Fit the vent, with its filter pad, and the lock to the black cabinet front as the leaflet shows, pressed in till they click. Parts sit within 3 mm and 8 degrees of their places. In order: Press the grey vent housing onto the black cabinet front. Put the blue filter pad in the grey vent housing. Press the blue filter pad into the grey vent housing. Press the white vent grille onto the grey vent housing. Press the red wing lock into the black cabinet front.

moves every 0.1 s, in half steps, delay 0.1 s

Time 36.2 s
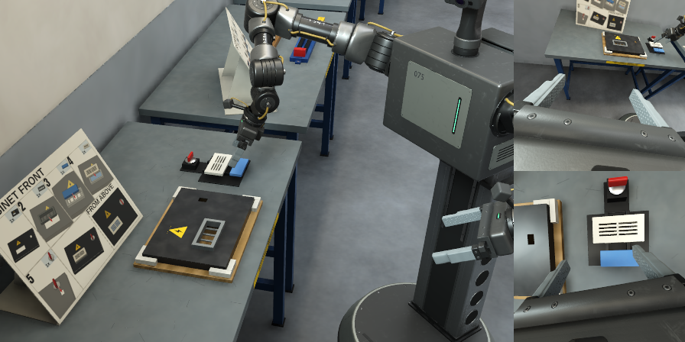C533 R482741642457590504511501599107e503650691 L586683472420551532538502592110e694677467

R509524543500522498500
R506520528500514498500
hold
R501504504502502500500
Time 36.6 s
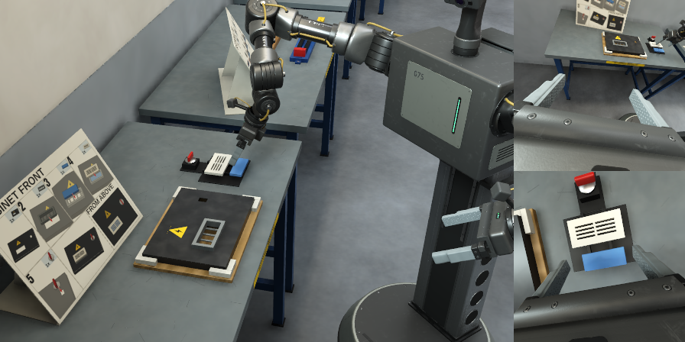C533 R483745648459591509522500598107e503652693 L586683472420551532538502592110e694677467

R500500500
hold
hold
R500516500
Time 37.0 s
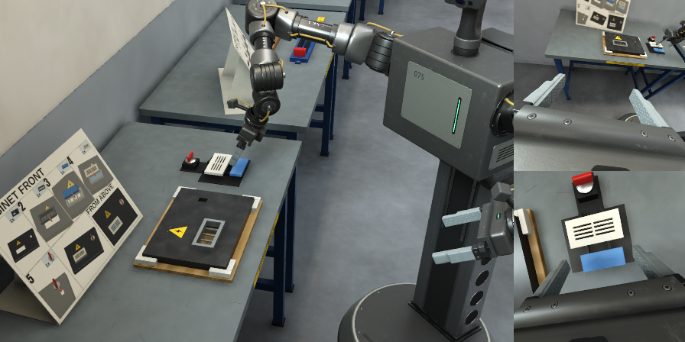C533 R483745648459591510522500597107e503652692 L586683472420551532538502592110e694677467

R502532500
R502546502
R502548502
R502538500
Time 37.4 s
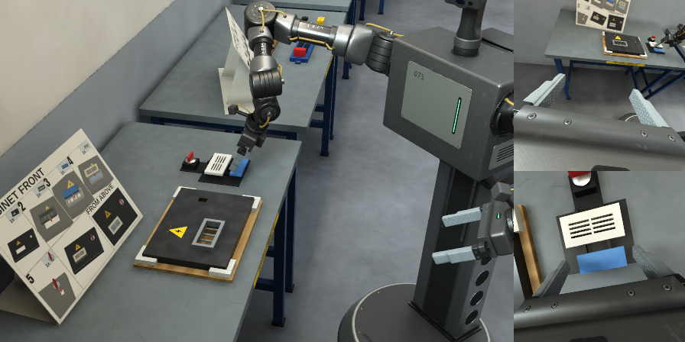C533 R483753648459591510522500597107e502657691 L586683472420551532538502592110e694677467

R502524500
hold
R500502500
hold
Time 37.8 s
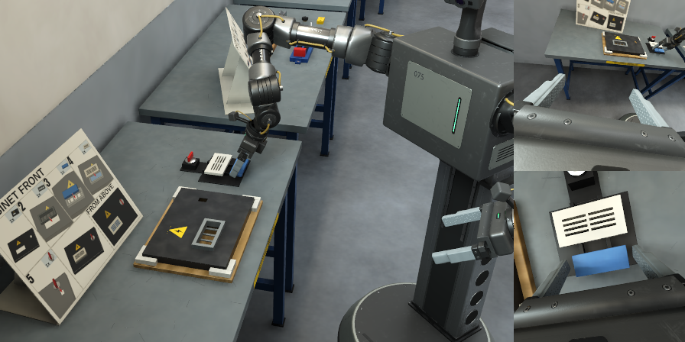C533 R484756648459591510522500598107e501659691 L586683472420551532538502592110e694677467

hold
R500500500500502500472
hold
hold
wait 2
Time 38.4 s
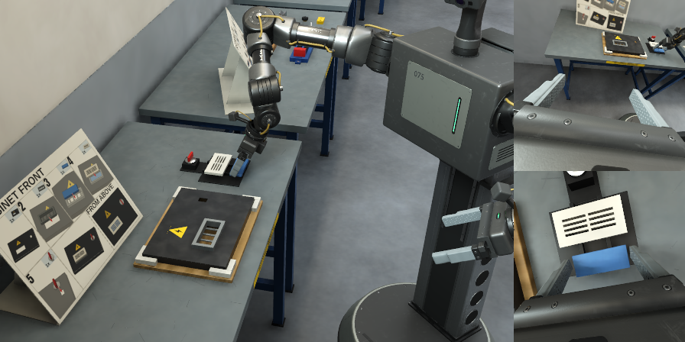C533 R484756648459591510523500597090e501659690 L586683472420551532538502592110e694677467

hold
hold
hold
hold
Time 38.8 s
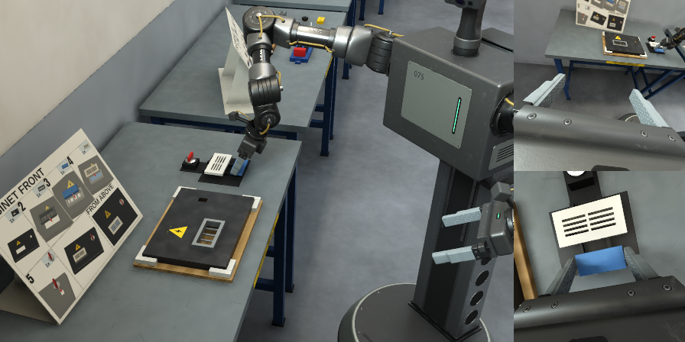C533 R484756648459591510523500597080e501659690 L586683472420551532538502592110e694677467

R500486500
R500470500
R499444496e507458506
R499428487e508446502
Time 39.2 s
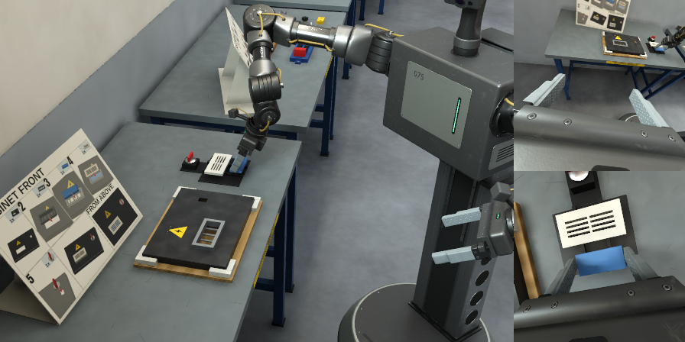C533 R484751648459591510523500597080e502656691 L586683472420551532538502592110e694677467

R492426461e503434466
R488438432e498434432
R482464402e490450400
R477484385e489474387
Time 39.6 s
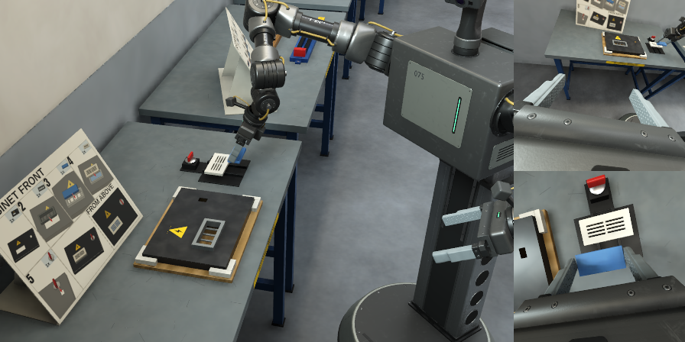C533 R481739637459591510523500597080e502644680 L586683473420551532538502592110e694677467

R475498376e491494379
R475500376e496502383
R477500377e504502384
R477500375
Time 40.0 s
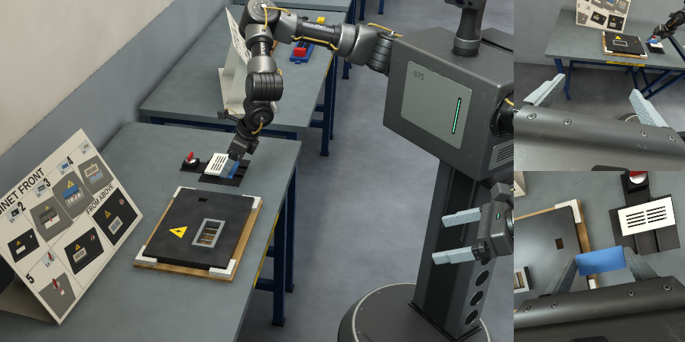C533 R477738613459591510523499597080e501644657 L586683472420551532538502592110e694677467

R477500377
R475500376
R475500376498498500500
R477500377
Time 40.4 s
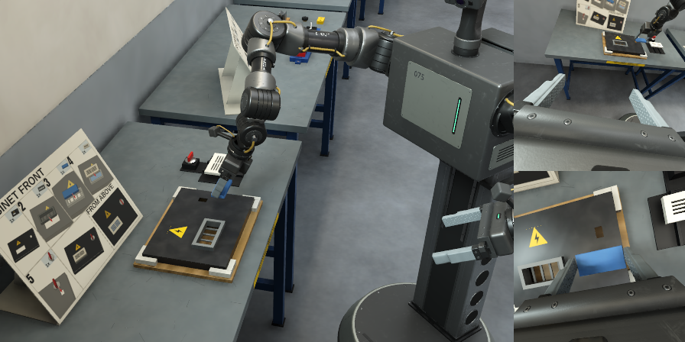C533 R472739589459591510523499597080e505647635 L586683472420551532538502592110e694677467

R476506379
R478514383
R479524404
R483530423
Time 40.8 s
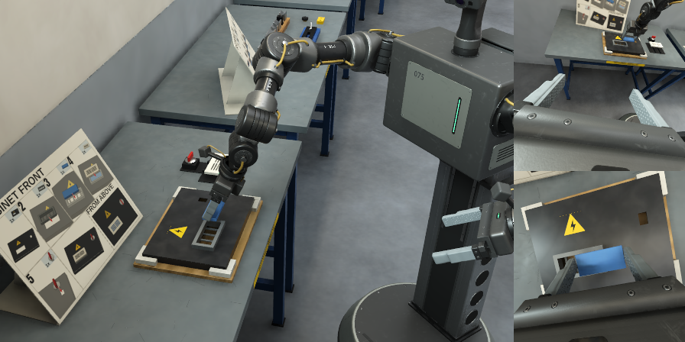C533 R468741567460591510523499597080e514655613 L586683472420551532538502592110e694677467

R488530450
R493522474
R496512491
R496504499500500502500
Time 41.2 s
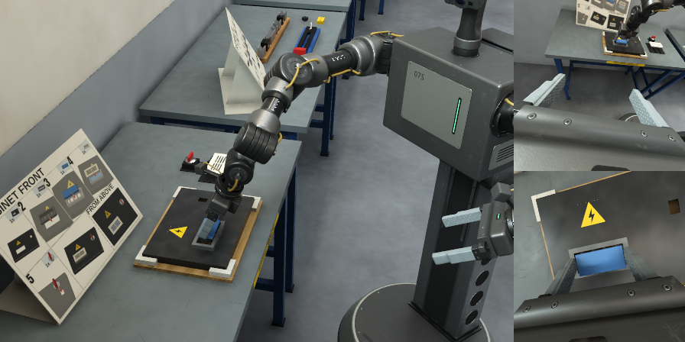C533 R467745560460591510523500597080e520662605 L586683472420551532538502592110e694677467

hold
hold
hold
R498504500
R498510500
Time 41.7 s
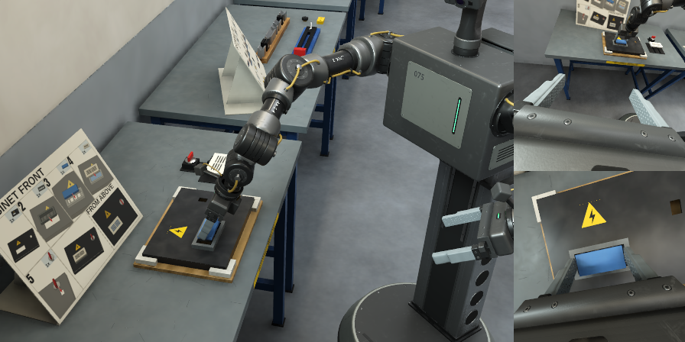C533 R467746560459591510523500597080e520662605 L586683472420551532538502592110e694677467

R498516500
R500514500
R500510500
R500508500
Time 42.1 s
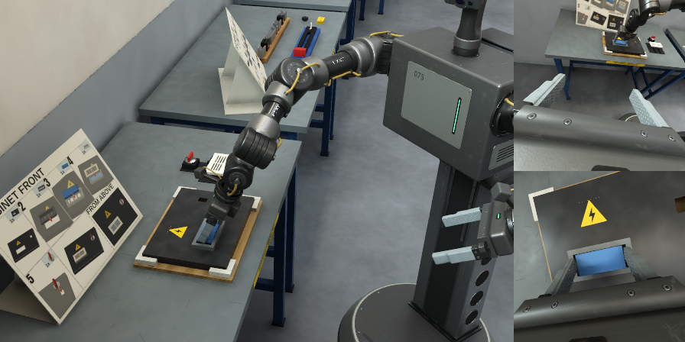C533 R466748560459591510522500597080e520664604 L586683472420551532538502592110e694677467

hold
hold
hold
R500500502500500500518
hold
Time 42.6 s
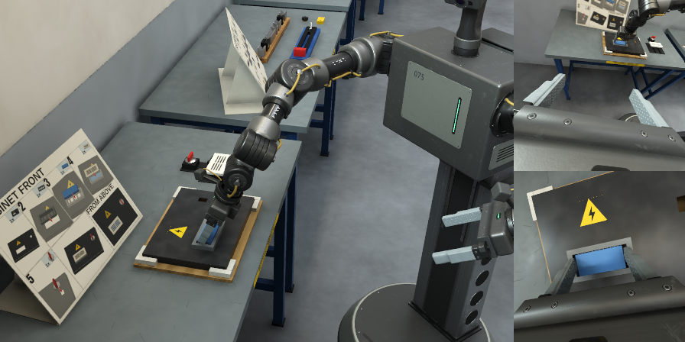C533 R466749560459591510522500597080e520665604 L586683472420551532538502592110e694677467

hold
hold
hold
hold
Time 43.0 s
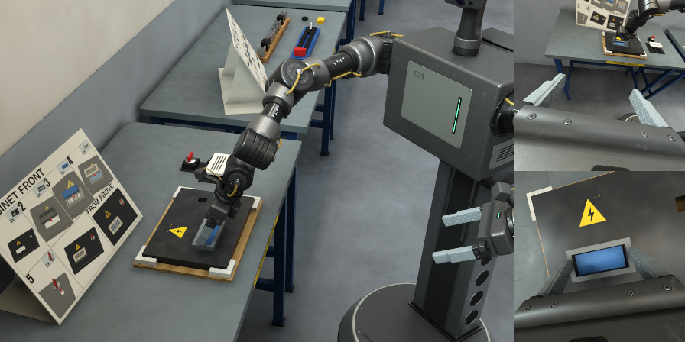C533 R466749560459591510523500597098e520665604 L586683472420551532538502592110e694677467

hold
R500488500
R500472502500500500489
R499452516500492500500
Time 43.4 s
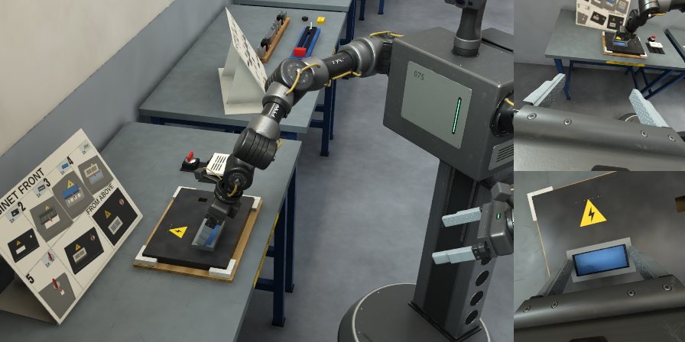C533 R466747560459591510522500597098e520663604 L586683472420551532538502592110e694677467

R498444536500482500482
R497456561500472502500
R499480575500464500500
R499496584500460500500
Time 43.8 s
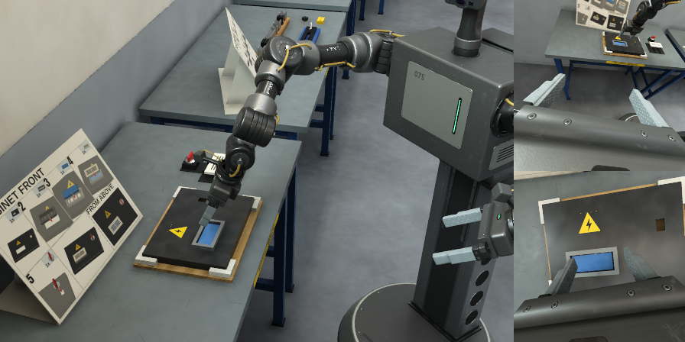C533 R466739570457590503506500600080e510652621 L586683472420551532539502592110e694677467

R499500582500458500500
R501500582500458500500
R503500582500460498500e467494630
R503500584500460498500e473504631
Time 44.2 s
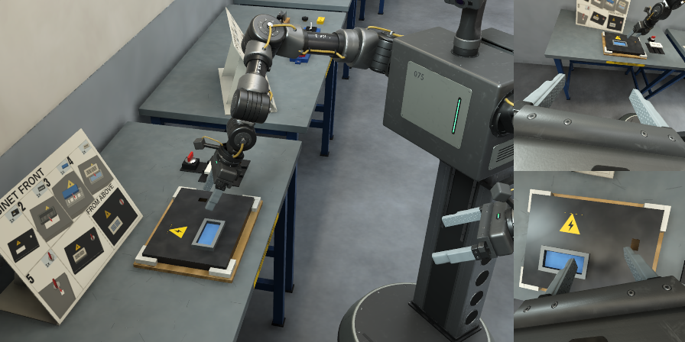C533 R466739585458590491478499598080e502648645 L586683472420551532539502592110e694677467

R501500584498460500500e482504633
R501502584500458500500
R501500584500458500500
R503500582500458500500
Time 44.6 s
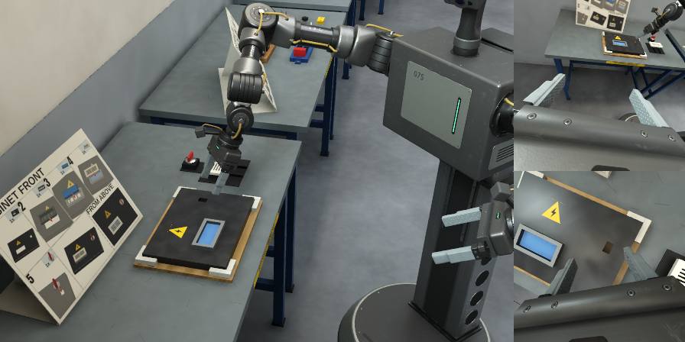C533 R466739601462590480452500588080e500648670 L586683472420551532539502592110e694677467

R503500582500460500500e512526629
R502500586500460500500
R502500586500460500500
R503500584500458500500
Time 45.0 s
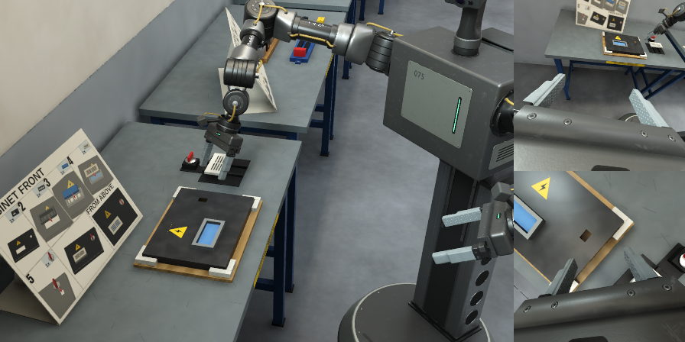C533 R467739618468590470431500572080e503653693 L586683472420551532539502592110e695677467

R503500582500458500500
R503502582500458498500e538528592
R503504582500460500500e538532582
R503508584500460500500
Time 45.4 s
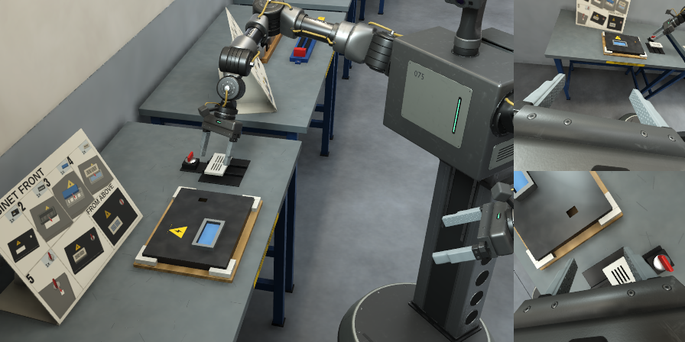C533 R467739633478590463414500550080e510658711 L586683472420551532538502592110e695677467

R503512582500460500500
R505520573500464500500
R504524558500470500500
R502522539500478500500
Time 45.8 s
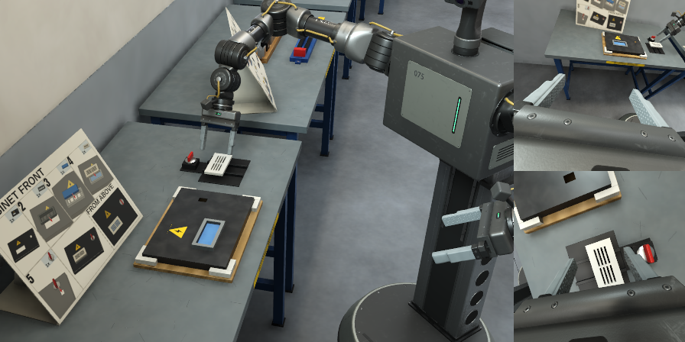C533 R468742648487590458404500528080e516661721 L586683473420551532538502592110e695677467

R501518525500486498500
R501510513
R501504506500498500500
hold
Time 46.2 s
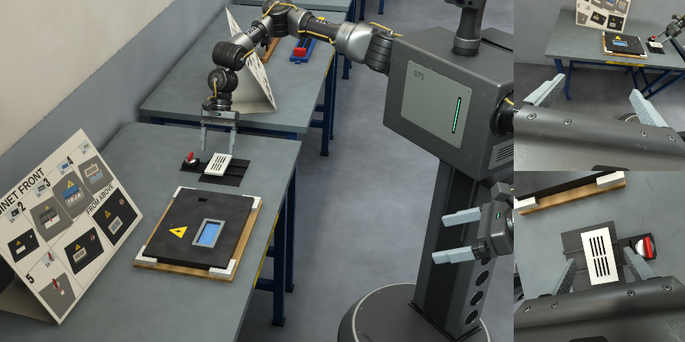C533 R468745651491590457402500522080e517662722 L586683472420551532538502592110e695677467

hold
hold
R501516494500500500492
R502532488
R504546489500502500500
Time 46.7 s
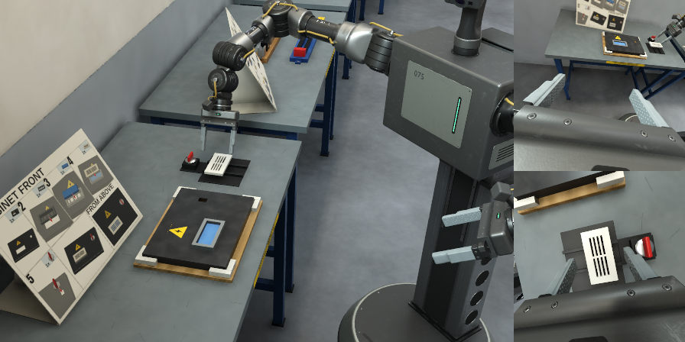C533 R468746650490590457402500522073e516663722 L586683472420551532538502592110e695677467

R502546492
R503538496
R500522498500500500500
R500510500
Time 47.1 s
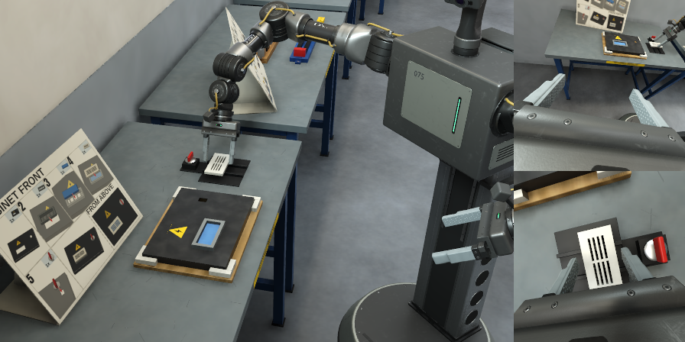C533 R469755649490590457403500523072e515666720 L586683472420551532538502592110e695677467

R500502500
hold
hold
hold
R500500500500500500472
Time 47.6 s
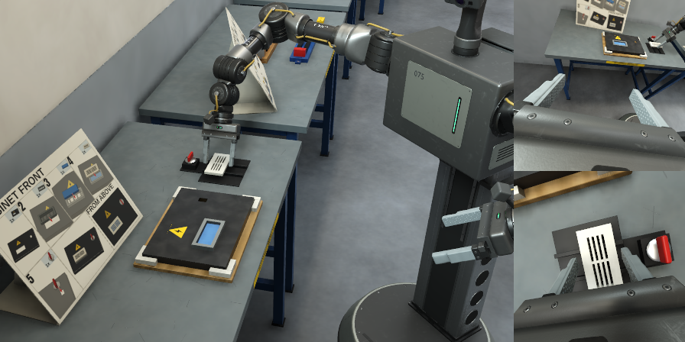C533 R469755649490590457403500523072e514666720 L586683472420551532538502592110e695677467

hold
hold
hold
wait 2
R500484500
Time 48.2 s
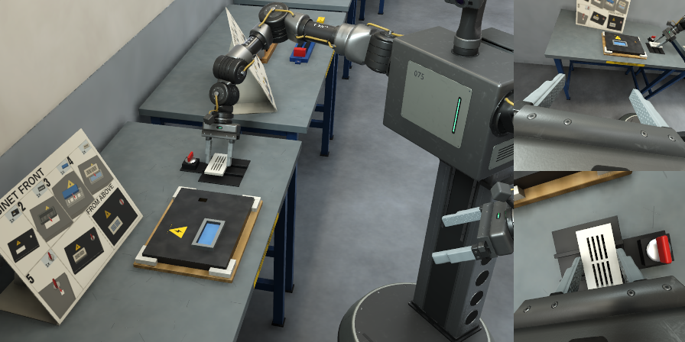C533 R469755649490590457403500523057e514666720 L586683472420551532538502592110e695677467

R500468500
R499442496
R501428486
R500426459
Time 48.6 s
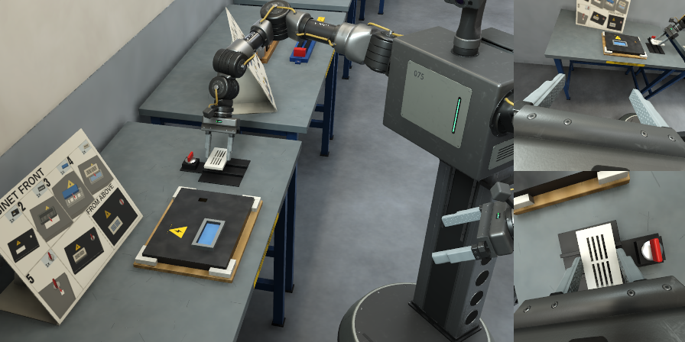C533 R469746648490590457403500523057e516663721 L586683472420551532538502592110e695677467

R499438428
R499464400
R496484381
R498498373
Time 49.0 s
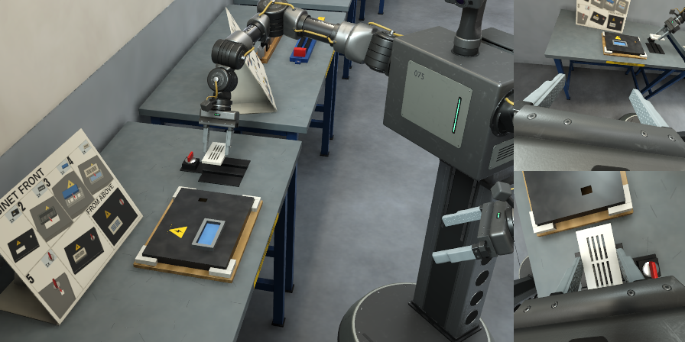C533 R469738631490590458403500523057e509659710 L586683472420551532538502592110e695677467

R498500373
R498500373
R498498375
R498498373
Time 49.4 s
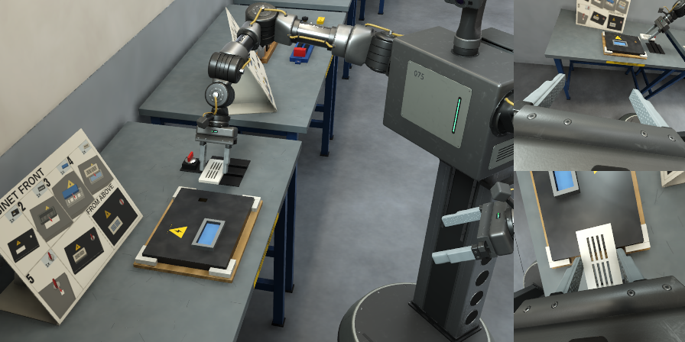C533 R468738607490590458403500523057e501658689 L586683472420551532538502592110e695677467

R498500373
R498500371e485498376
R498500373e493496376
R497506377
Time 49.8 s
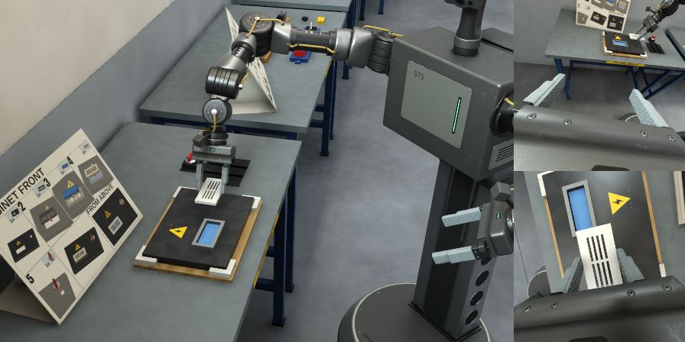C533 R468738582491590458403500523057e498657666 L586683472420551532538502592110e694677467

R498514381
R499524398
R498532420
R498530451
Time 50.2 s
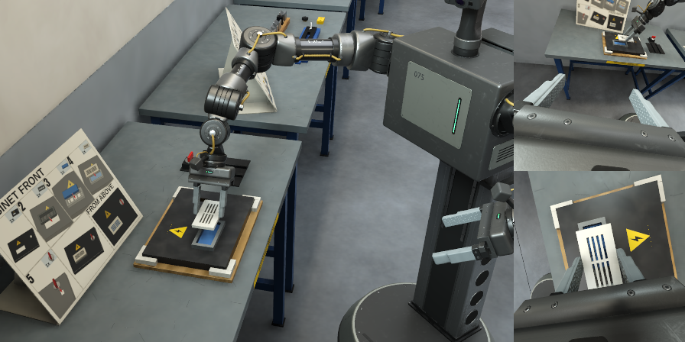C533 R468742561491590458403500523057e500661645 L586683472420551532538502592110e694677467

R499524473
hold
R498504498
hold
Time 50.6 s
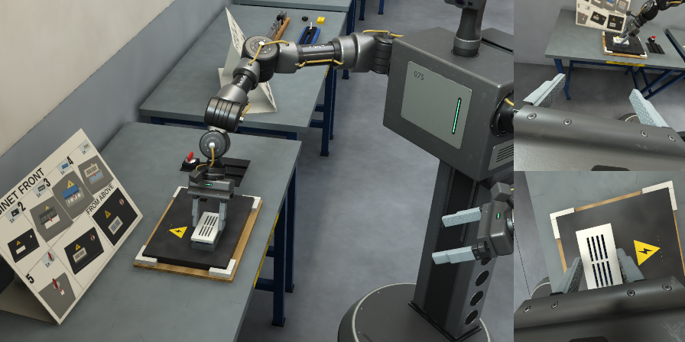C533 R467745558490590457403500523057e501664641 L586683472420551532538502592110e694677467

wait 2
R502502502
R502504502
R500506502
R500506500
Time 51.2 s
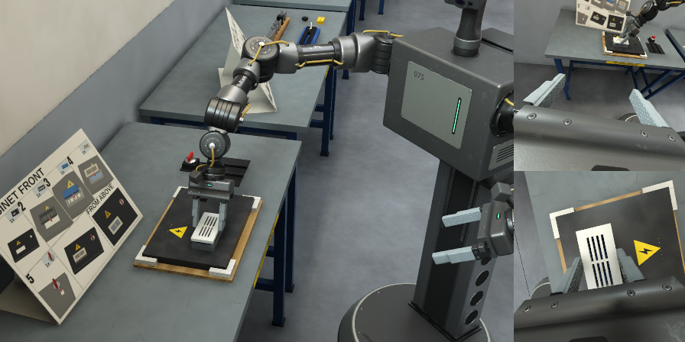C533 R468746558490590457403500523057e501664641 L586683472420551532538502592110e694677467

R500508500
R502510500
R500512500
R500512500
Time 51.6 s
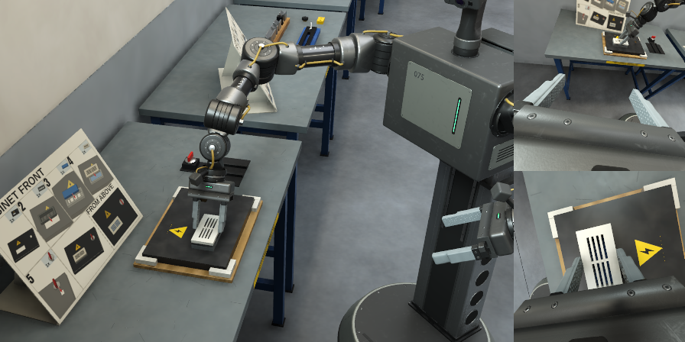C533 R468748558490590458403500523057e501665641 L586683472420551532538502592110e694677467

R500512500
R500512500
R500518500
R500522500
